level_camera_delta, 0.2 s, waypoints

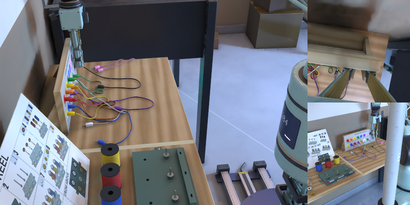R -330 687 1355, 0 100 1, -12 -1 99, 19. Base. Camera 766, -1 56 83, 100 2 0

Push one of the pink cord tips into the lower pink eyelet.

R523488507500499500503
